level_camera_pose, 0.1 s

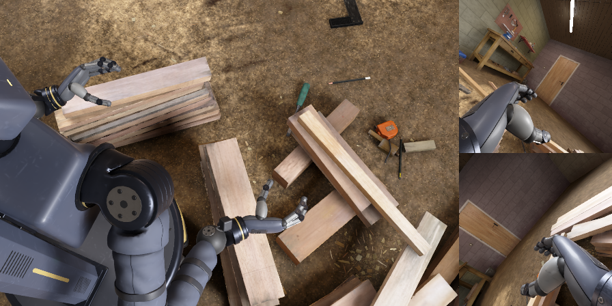R 157 1113 320, 49 7 87, 87 1 -49, 79, tips 15 -1 124, 21 93 126, 4 95 125, -13 95 122, -28 96 107. L -298 1060 597, 97 8 -21, -22 33 -92, 79, tips 15 1 124, 21 -93 126, 4 -95 125, -13 -95 122, -28 -97 106. Camera 1575, 1 93 36, 100 -1 0
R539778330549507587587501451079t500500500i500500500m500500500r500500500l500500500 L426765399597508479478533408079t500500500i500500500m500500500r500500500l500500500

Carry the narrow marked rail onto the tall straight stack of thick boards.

R547777333540514591591504459071t500506500i500496500m500495500r500495500l500498501 L436765402597514479475534409072t500489501i500505501m500502500r500506500l501506503
